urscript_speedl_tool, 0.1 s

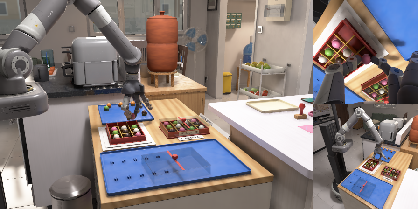R -127 456 1358, -4 100 -5, 50 7 86, 26, tips 0 -25 176, 30 125 157, 0 25 177, -30 125 157. Base. Camera 535, 0 29 96, 100 1 0

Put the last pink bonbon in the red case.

speedl(in_tool([0.000, 0.000, 0.000, 0.00, 0.00, 0.00]), a=5)
rq_move(235)
set_thumb([0.000, 0.000, 0.000])
set_index([0.000, 0.000, 0.000])
set_middle([0.000, 0.000, 0.000])
set_ring([0.000, 0.000, 0.000])
set_base([0.000, 0.000, 0.00])
